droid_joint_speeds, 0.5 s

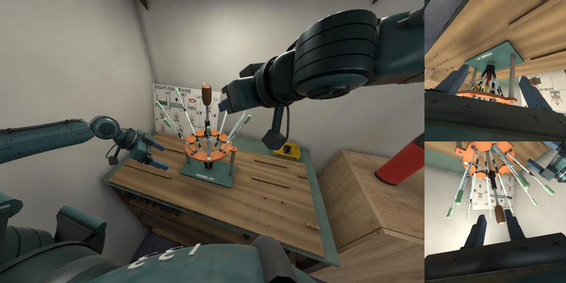R joints 128 22 -101 118 73 -47 70, 423 88 1178, 57 58 -58, -71 71 0, 35. L joints 102 93 -114 120 100 -47 -29, 403 327 935, 38 -44 -81, 75 66 0, 96. Torso joints 391. Base. Head 19 40. Camera 110 28 1328, 72 25 -64, 33 -95 0

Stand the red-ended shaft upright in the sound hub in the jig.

done
